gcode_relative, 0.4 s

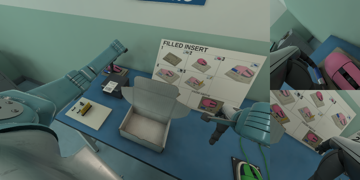R 469 -74 122, 0 0 -100, 100 0 0, 96, tips 15 -12 123, 21 106 124, 4 106 125. L 549 564 32, 0 5 -100, 17 -98 -5, 30, tips 15 -16 124, 15 -77 125, 6 -45 63. Base. Head 36 47. Camera 157 47 501, 55 41 -73, 59 -81 0

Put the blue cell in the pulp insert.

T2 G91 G1 X-0.1 Y-0.3 Z0.2 A0.1 B0.2 C0.0 S27.3
T2 M100 (thumb) -0.9 8.0 0.9
T2 M100 (index) -0.7 -7.5 1.1
